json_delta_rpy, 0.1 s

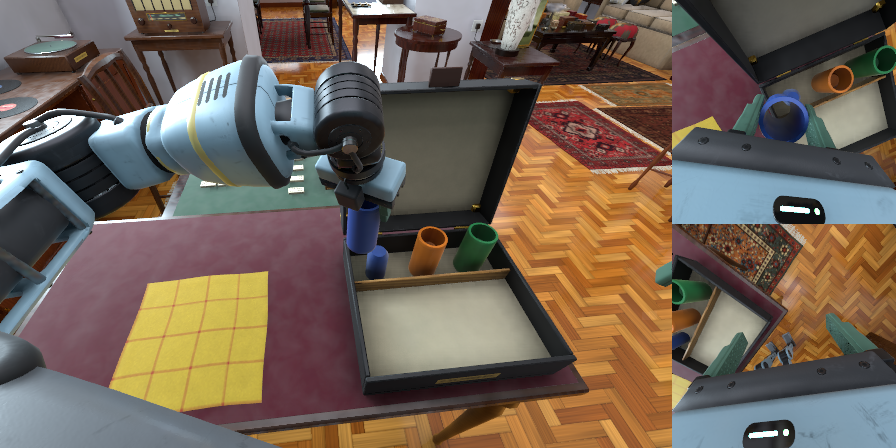R 440 -348 1055, 15 -7 -99, -34 -94 1, 110. L 541 62 1000, 37 -10 -93, -25 -97 0, 54. Base. Head 15 46. Camera 186 21 1326, 67 18 -72, 26 -97 0

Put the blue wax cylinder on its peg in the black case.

{"left": {"position": {"x": 3.0, "y": -7.3, "z": -11.4}, "grip": 0.43}}
